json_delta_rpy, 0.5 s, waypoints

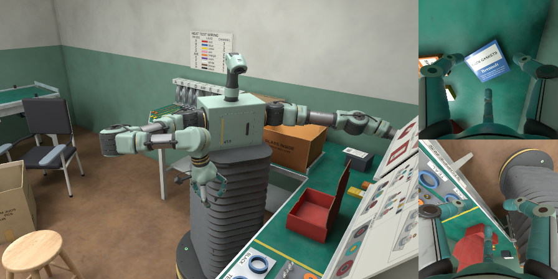R 391 -220 190, 3 20 -98, -89 44 7, 60, tips 0 -38 140, 33 19 139, -33 19 140. L 434 717 45, 0 0 -100, 57 82 0, 97, tips 0 57 147, 48 -28 147, -48 -28 147. Base. Camera 1185 -495 801, -86 29 -41, 32 95 1

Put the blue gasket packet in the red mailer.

{"right": {"position": {"x": -0.2, "y": -0.3, "z": 0.0}, "rotation": {"roll": -0.3, "pitch": 0.3, "yaw": -0.6}, "thumb": {"thumb_x": 0.0, "thumb_y": -0.2, "thumb_z": 0.1}, "index": {"index_x": -0.6, "index_y": 0.5, "index_z": -0.2}, "middle": {"middle_x": -0.1, "middle_y": 0.6, "middle_z": -0.1}}, "left": {"position": {"x": -1.9, "y": 0.6, "z": -32.0}, "rotation": {"roll": 0.1, "pitch": -0.2, "yaw": 0.0}, "grip": 0.73, "thumb": {"thumb_x": 0.0, "thumb_y": 2.4, "thumb_z": -0.2}, "index": {"index_x": 3.2, "index_y": -2.2, "index_z": -0.2}, "middle": {"middle_x": -3.2, "middle_y": -2.2, "middle_z": -0.2}}, "base": {"forward": -0.1, "left": 0.0, "turn_left": 0.1}}
